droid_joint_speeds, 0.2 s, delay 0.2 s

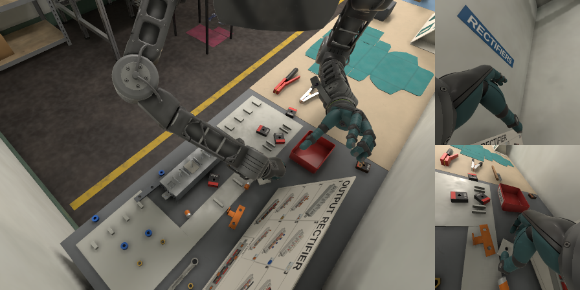R joints 61 18 -110 85 101 -42 -54, 318 40 20, -15 -10 -98, -36 93 -4, 32, tips 16 14 108, 16 79 108, 6 43 74, -10 41 66. L joints -25 3 -15 134 35 0 5, 460 93 395, 77 -62 -15, -50 -44 -75, 96, tips 15 12 123, 21 -106 124, 4 -106 125, -13 -107 122. Torso joints 487. Base. Camera 773 -110 805, -58 -2 -81, -7 100 3

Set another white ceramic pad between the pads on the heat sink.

[-0.09, 0.00, 0.02, -0.12, 0.03, -0.02, -0.17, 0.67, 0.000, 0.000, 0.000, 0.000, 0.000, 0.000, 0.000, 0.000, 0.000, 0.000, 0.000, 0.000, 0.00, 0.00, 0.00, 0.00, 0.00, 0.00, 0.00, 0.00, 0.000, 0.000, 0.000, 0.000, 0.000, 0.000, 0.000, 0.000, 0.000, 0.000, 0.000, 0.000, 0.000, 0.000, 0.000, 0.00]
